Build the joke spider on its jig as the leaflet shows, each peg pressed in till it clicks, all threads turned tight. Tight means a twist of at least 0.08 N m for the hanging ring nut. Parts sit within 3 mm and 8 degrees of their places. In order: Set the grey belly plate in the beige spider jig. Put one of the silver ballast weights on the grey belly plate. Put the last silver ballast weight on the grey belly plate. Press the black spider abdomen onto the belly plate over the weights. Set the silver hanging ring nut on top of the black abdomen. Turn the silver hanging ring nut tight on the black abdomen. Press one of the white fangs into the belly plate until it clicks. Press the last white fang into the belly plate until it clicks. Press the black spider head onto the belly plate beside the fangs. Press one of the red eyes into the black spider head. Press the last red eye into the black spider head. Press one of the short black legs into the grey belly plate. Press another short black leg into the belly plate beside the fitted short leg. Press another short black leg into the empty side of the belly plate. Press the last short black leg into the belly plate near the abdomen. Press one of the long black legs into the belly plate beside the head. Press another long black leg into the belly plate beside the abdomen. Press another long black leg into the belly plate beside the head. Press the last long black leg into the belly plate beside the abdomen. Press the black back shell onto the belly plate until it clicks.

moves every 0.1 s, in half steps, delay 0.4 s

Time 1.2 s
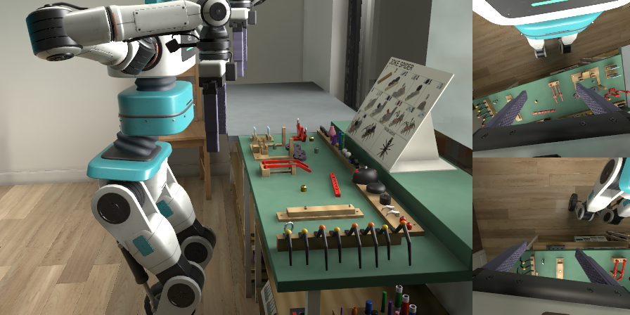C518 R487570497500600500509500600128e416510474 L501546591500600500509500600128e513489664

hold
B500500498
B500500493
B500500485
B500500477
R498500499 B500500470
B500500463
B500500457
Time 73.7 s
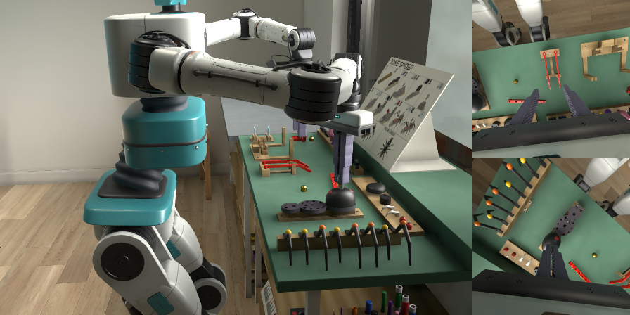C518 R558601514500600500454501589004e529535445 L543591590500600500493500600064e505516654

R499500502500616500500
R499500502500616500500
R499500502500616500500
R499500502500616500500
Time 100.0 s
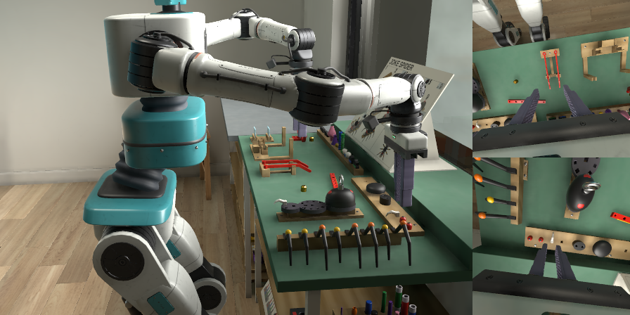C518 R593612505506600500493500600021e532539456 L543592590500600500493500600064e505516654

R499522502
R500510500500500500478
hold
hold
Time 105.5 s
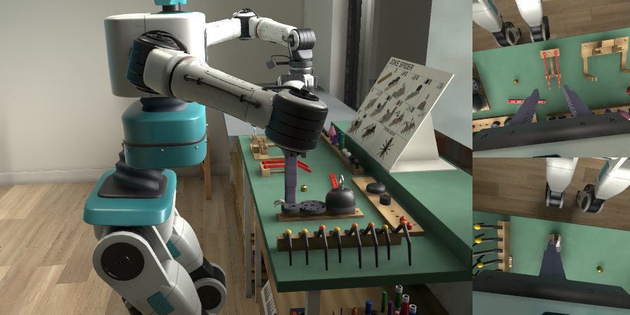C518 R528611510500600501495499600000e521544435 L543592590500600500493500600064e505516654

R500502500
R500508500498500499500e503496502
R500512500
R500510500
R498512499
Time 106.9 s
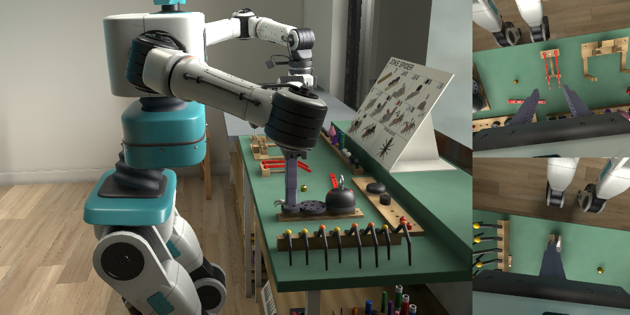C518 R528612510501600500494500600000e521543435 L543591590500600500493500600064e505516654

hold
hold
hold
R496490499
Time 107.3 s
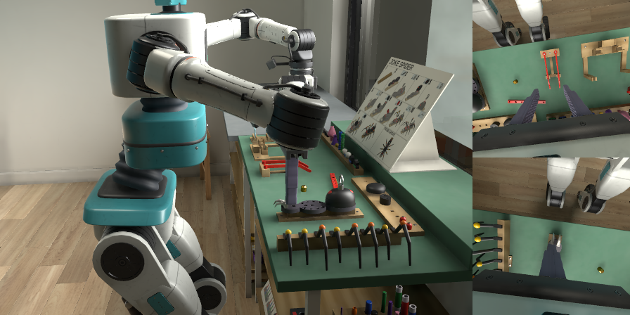C518 R528612510500600500494500600000e522543435 L543592590500600500493500600064e505516654

R497476500
R509458509
R524452522500498500535
R553468543
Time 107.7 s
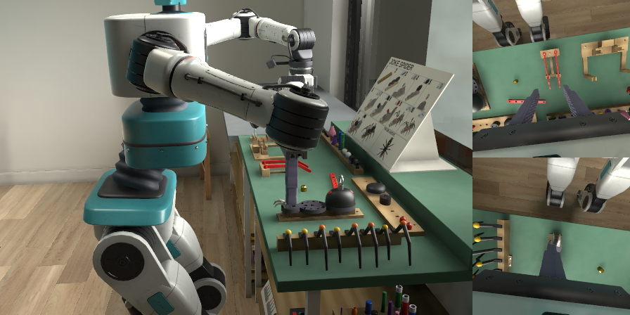C518 R528612510500600500494500600000e522543435 L543591590500600500493500600064e505516654

R580488563500500500540
R598498566500500500540
R606500558500500500522
R613500542
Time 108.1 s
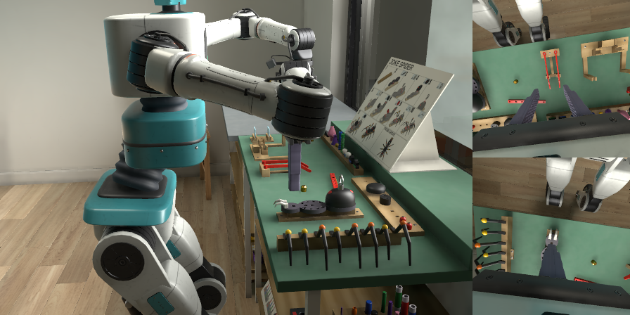C518 R532604513500600500493500600000e524540437 L543591590500600500493500600064e505516654

R618500524
R622502505
R623504491
R610516481
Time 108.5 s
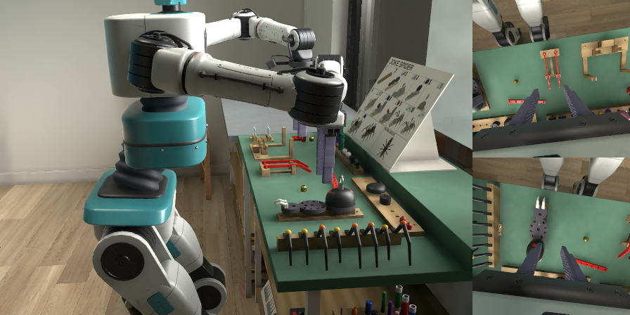C518 R553603526499600499493501600050e532538453 L543592590500600500493500600064e505516654

R589528480500498497500
R552534486
R522534494
R507530497
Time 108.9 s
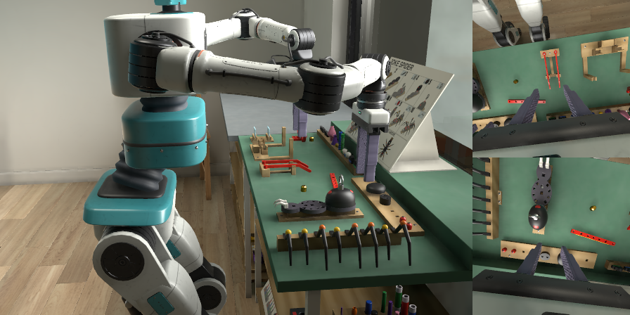C518 R579604527498600500493500600050e535536465 L543592590500600500493500600064e505516654

R501522498
R501516498
R501510498
hold
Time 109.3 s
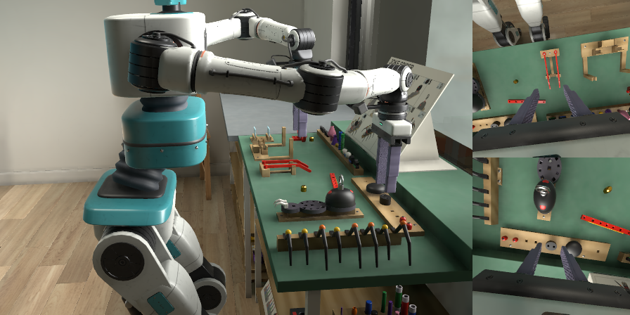C518 R588610525499600500493500600050e536538472 L543592590500600500493500600064e505516654

hold
hold
R502508501
R503516502501502498500
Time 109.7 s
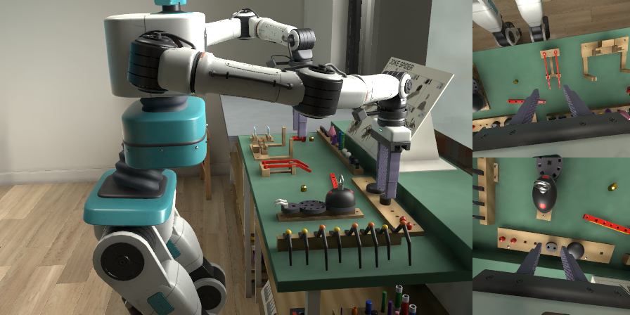C518 R589613524500600499492501600050e535539472 L543592590500600500493500600064e505516654

R502524501
R503528500
R502520501
R499510502502500501460
R500502500500500500460
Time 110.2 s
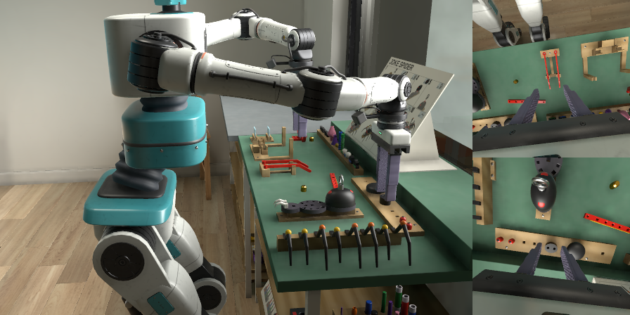C518 R589616525500600500493500600050e535540473 L543592590500600500493500600064e505516654

R501500498500500500460
hold
R500500500500500500460
R500500500500500500490
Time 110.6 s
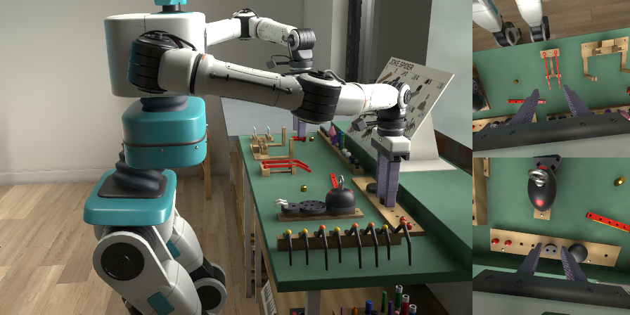C518 R589619525500600500493500600050e535542473 L543592590500600500493500600064e505516654

R500498500500500500490
R500488500500500500490
R499470502
R493442503
R479422505
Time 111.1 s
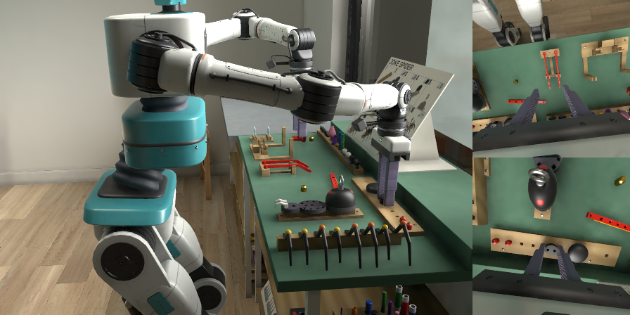C518 R589619525500600500493500600033e535542473 L543592590500600500493500600064e505516654

R446434513
R411460520
R390482519
R380494509
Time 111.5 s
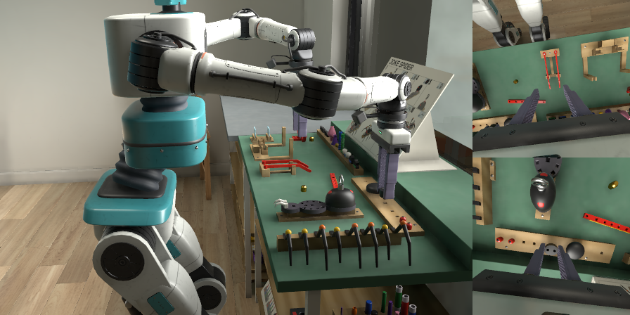C518 R588613525500600500493500600033e535539472 L543592590500600500493500600064e505516654

R377502492
R380504475
R385504454
R393506440
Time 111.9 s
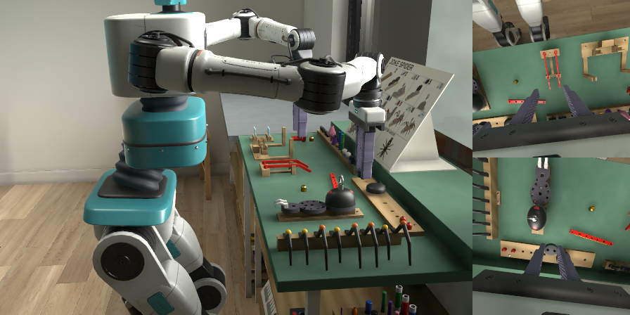C518 R572602528501600500493500600033e535535462 L543592590500600500493500600064e505516654

R409514439
R427522447
R457528467
R482530487
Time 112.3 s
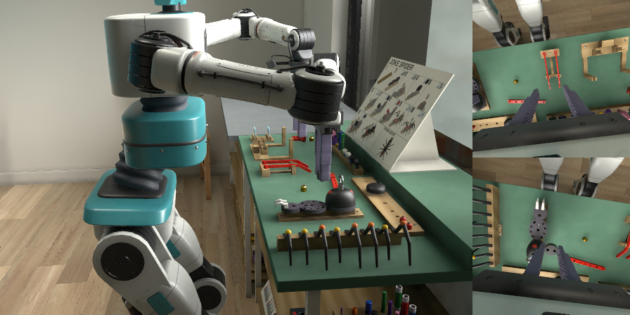C518 R546602523501600500493500600033e530537449 L543592590500600500493500600064e505516655

R495526496
R498520499
R500514500
R502508501
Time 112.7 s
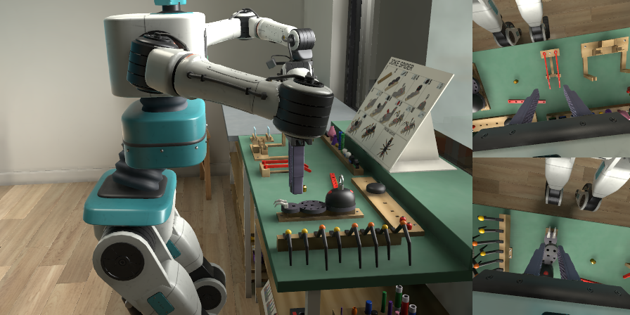C518 R531606512501600501493499600033e524540437 L543592590500600500493500600064e505516655

R500504500
hold
hold
hold
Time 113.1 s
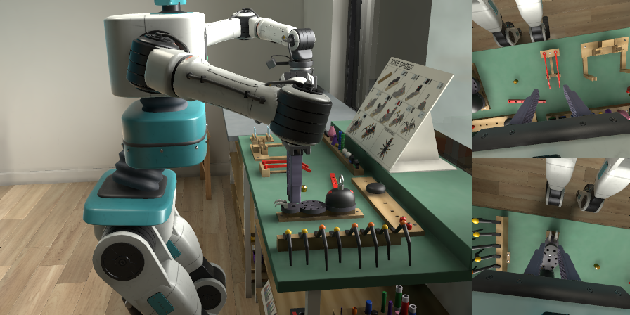C518 R530610512500600500493500600033e523542437 L543592590500600500493500600064e505516654

R500502500
R500506500500502500500
R500510500
R500510500
R500510500
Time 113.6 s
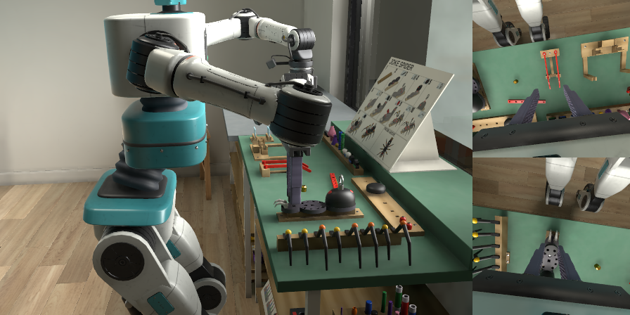C518 R530611512500600500493500600033e523542437 L543592590500600500493500600064e505516654

R500512500
R500516500
R498520499
R498524499
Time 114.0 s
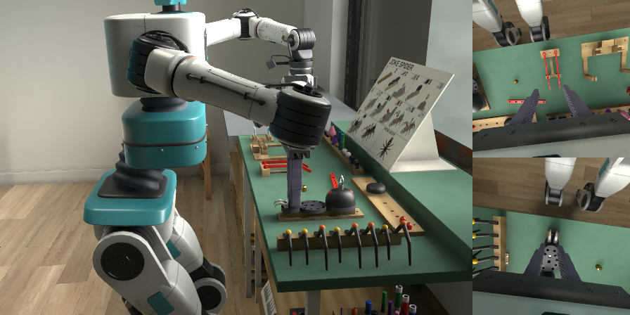C518 R530612512500600500494500600033e523543437 L543591590500600500493500600064e505516654

R498526499
R498530499
R498532499
R500532500
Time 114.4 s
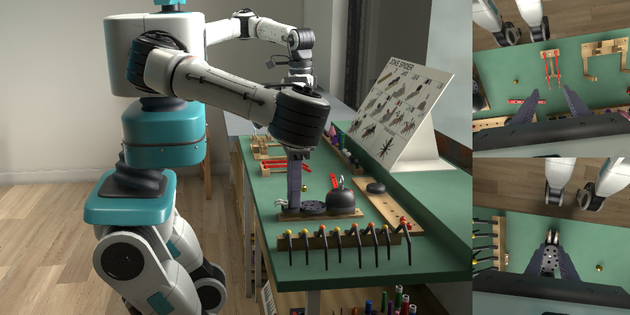C518 R530613512501600500494500600033e523543437 L543591590500600500493500600064e505516654

R498534499
R501502498 L503502500
R500502500
R500502500
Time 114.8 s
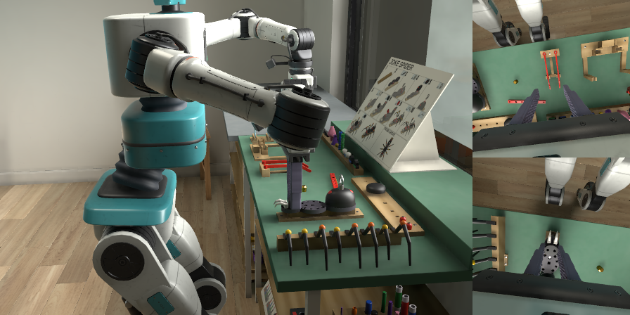C518 R530614512501600500494500600033e523544437 L543592590500600500493500600064e505516654

hold
hold
hold
R500502500500500500511
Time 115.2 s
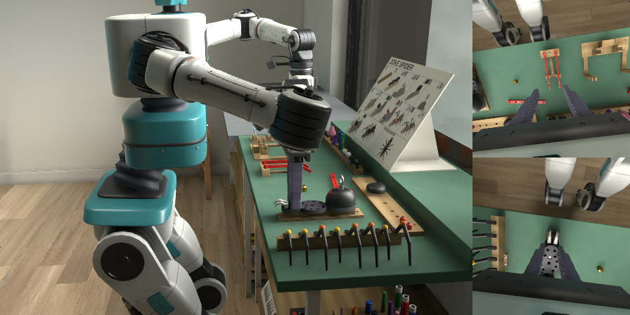C518 R530614512500600500494500600033e523544437 L543592590500600500493500600064e505516654

R498502499
hold
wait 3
R502496501
R502486501
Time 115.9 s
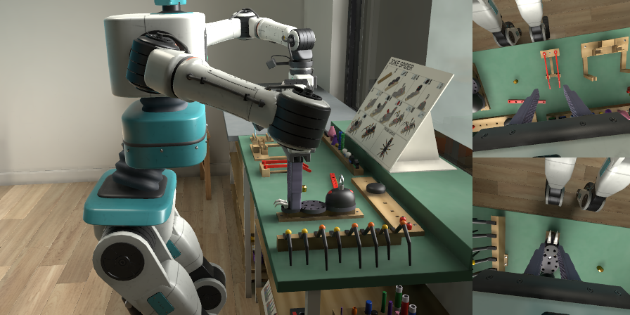C518 R530614512500600500494500600041e523544437 L543592590500600500493500600064e505516654

R500474500
R500462500
R504458495500504500494
R522472479500520500500
R545490459500538500484
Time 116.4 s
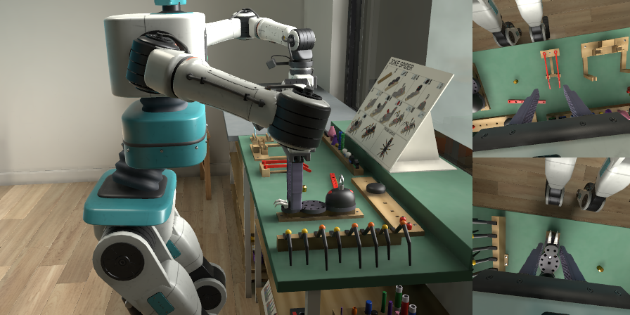C518 R530613512500600500494500600044e523543437 L543592590500600500493500600064e505516654

R574498442500560500500
R594500432500576500500
R605502438500584500500
R610502451500586500500
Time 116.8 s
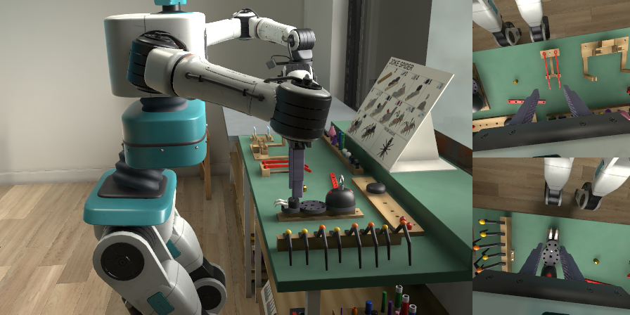C518 R532606510500600500500500600040e523540435 L543592590500600500493500600064e505516654

R616500473498584499500
R620500491498584499500
R623502508498584499500
R618506519500578497500
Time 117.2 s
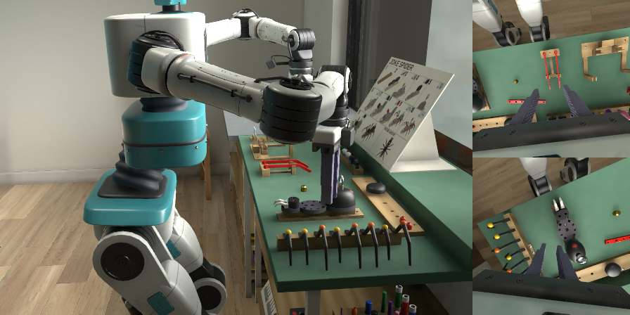C518 R554606495500600501558500581028e519539430 L543592590500600500493500600064e505516654

R589516520498558496500
R557524514498536496500
R529526508500516497500
R509526504500504497500
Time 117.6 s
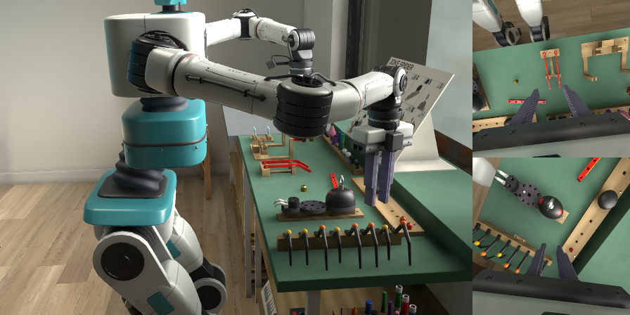C518 R577606493498600500593501537028e525539439 L543592590500600500493500600064e505516654

R500520503
R500512503
R502508501
hold
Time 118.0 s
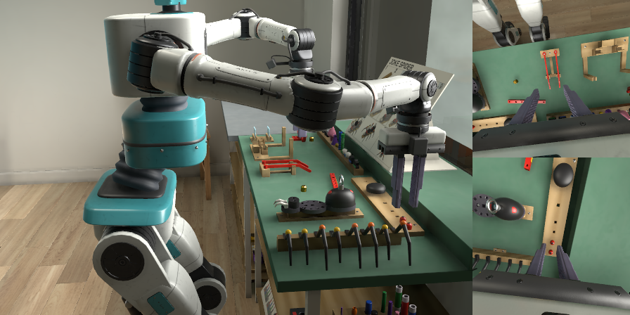C518 R591610496499600500600501507028e531540452 L543592590500600500493500600064e505516654

hold
hold
R499508502
R499516502
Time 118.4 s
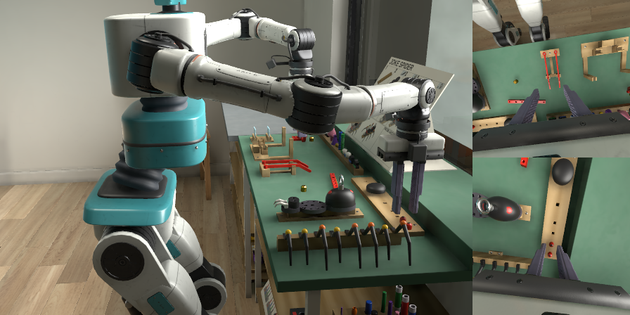C518 R591613496500600500600500507028e531541452 L543592590500600500493500600064e505516654

R499526502
R500528503
R500520500
R500508500500500500472
hold
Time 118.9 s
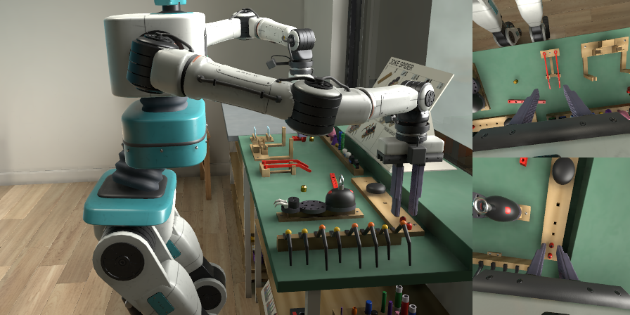C518 R591615497500600500600500507028e531542452 L543592590500600500493500600064e505516654

hold
hold
hold
hold
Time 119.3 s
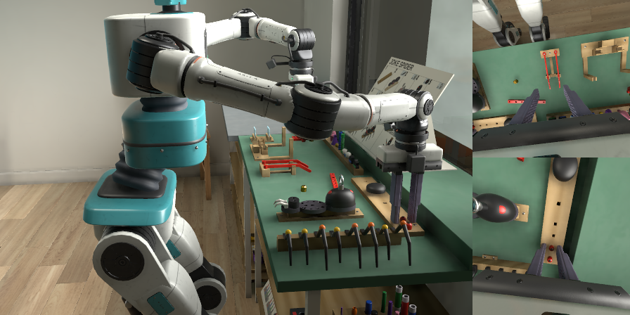C518 R591619497500600500600500507028e530544453 L543592590500600500493500600064e505516654

R500498500
R500488500
R500472500
R493444500
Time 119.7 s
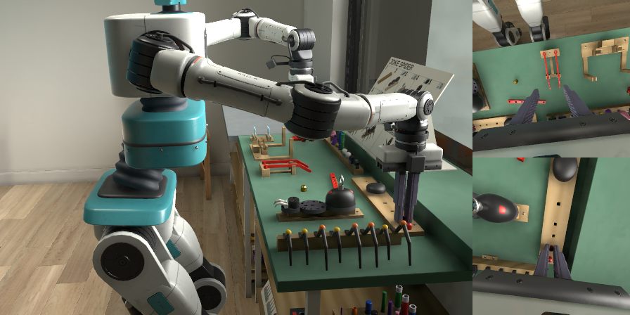C518 R591619497500600500600500507011e530544453 L543592590500600500493500600064e505516654

R481424499
R447438498
R411464500502500501500
R387486502
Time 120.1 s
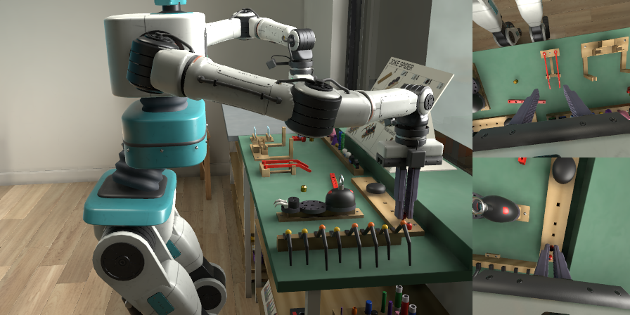C518 R591615497500600500600500507010e530543452 L543592590500600500493500600064e505516654

R377498509
R375502523
R377502534
R380502546
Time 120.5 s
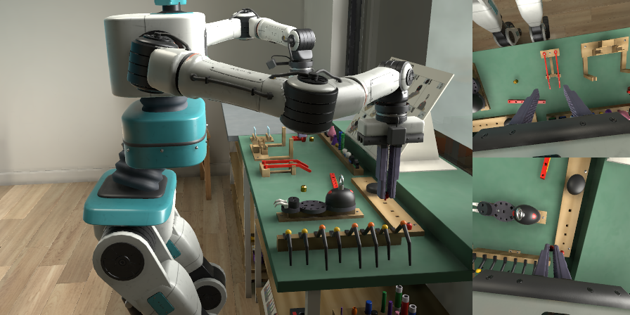C518 R573603497501600500600499507010e525539439 L543592590500600500493500600064e505516654

R387504554e508508516
R401506554
R422508547
R452512529
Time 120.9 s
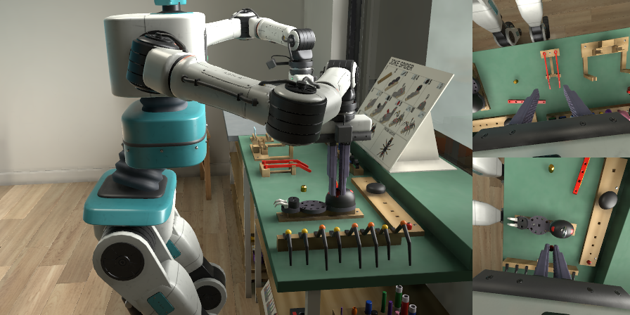C518 R550603502501600500600499507010e521540433 L543592590500600500493500600064e505516654

R479512512
R495510504
R500510500
hold
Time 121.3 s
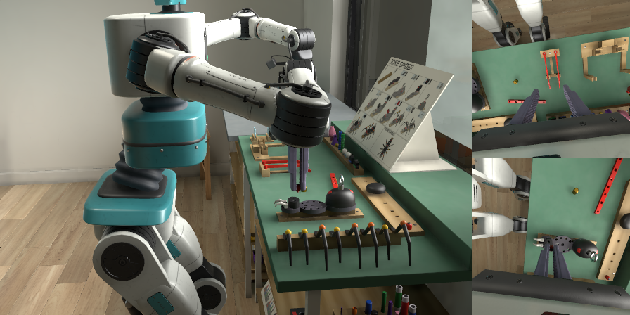C518 R531604513501600500600499507010e523543437 L543592590500600500493500600064e505516654

R500504500
hold
hold
hold
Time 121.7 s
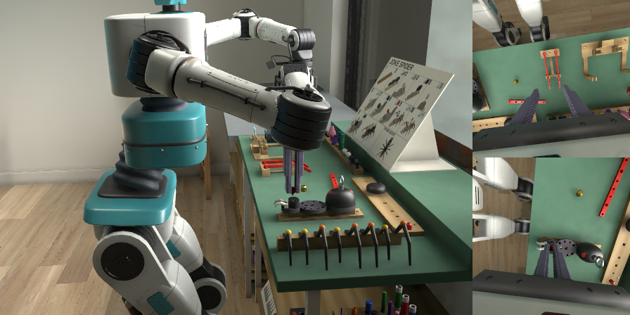C518 R530607513500600500600500507010e524544439 L543592590500600500493500600064e505516654

R502502501
R502506501
R502510501
R502510501
R500510500
R500510500
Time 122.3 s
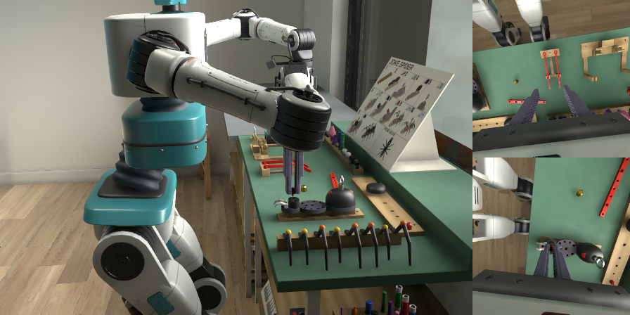C518 R530607514500600500600500507010e523545439 L543592590500600500493500600064e505516654

R500510500
R500510500
R500514500
R500516500
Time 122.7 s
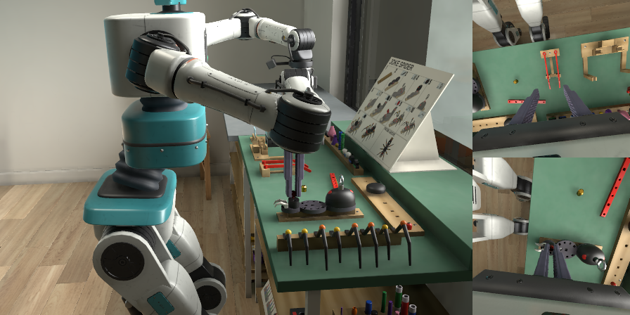C518 R530609514500600500600500507010e523546439 L543592590500600500493500600064e505516654

R501520498
R501526498
R501530498
R501534498
